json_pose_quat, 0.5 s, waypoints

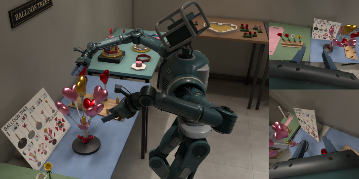R 655 -288 296, 50 66 -55, 56 -74 -37, 57. L 401 426 482, 72 -32 -62, -40 -91 0, 57. Base. Camera 323 1467 1217, -2 -86 -51, -100 2 1
{"right": {"position": [0.655, -0.288, 0.296], "rotation": [0.302, -0.858, -0.201, -0.362], "gripper": 0.057}, "left": {"position": [0.401, 0.426, 0.482], "rotation": [0.090, 0.881, -0.186, 0.425], "gripper": 0.057}, "base": [0.000, 0.000, 0.000]}

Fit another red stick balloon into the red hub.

{"right": {"position": [0.605, -0.365, 0.237], "rotation": [0.226, -0.778, -0.476, -0.343]}, "left": {"position": [0.401, 0.426, 0.483]}}
